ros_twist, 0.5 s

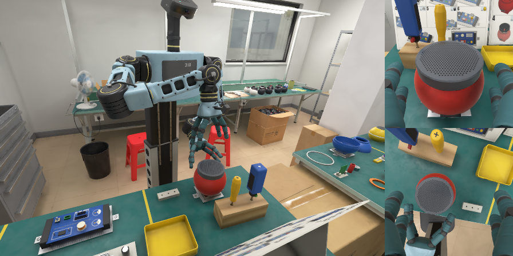R 466 -91 294, 23 -5 -97, 1 -100 5, 112, tips 19 -66 131, 19 66 131, -19 66 131, -19 -66 131. L 399 -42 137, 92 -25 -31, -26 -97 0, 112, tips 19 66 131, 19 -66 131, -19 -66 131, -19 66 131. Base. Camera 897 -499 614, -72 54 -43, 58 81 4

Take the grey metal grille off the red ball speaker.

right_twist: {linear: {x: -0.018, y: 0.050, z: -0.123}, angular: {x: 0.10, y: 0.33, z: -0.41}}
right_gripper: {position: 0.112}
right_thumb: {thumb_x: 0.000, thumb_y: 0.000, thumb_z: 0.000}
right_index: {index_x: 0.000, index_y: 0.000, index_z: 0.000}
right_middle: {middle_x: 0.000, middle_y: 0.000, middle_z: 0.000}
right_ring: {ring_x: 0.000, ring_y: 0.000, ring_z: 0.000}
left_twist: {linear: {x: 0.000, y: 0.000, z: 0.000}, angular: {x: 0.00, y: 0.00, z: 0.00}}
left_gripper: {position: 0.112}
left_thumb: {thumb_x: 0.000, thumb_y: 0.000, thumb_z: 0.000}
left_index: {index_x: 0.000, index_y: 0.000, index_z: 0.000}
left_middle: {middle_x: 0.000, middle_y: 0.000, middle_z: 0.000}
left_ring: {ring_x: 0.000, ring_y: 0.000, ring_z: 0.000}
cmd_vel: {linear: {x: 0.000, y: 0.000}, angular: {z: 0.000}}
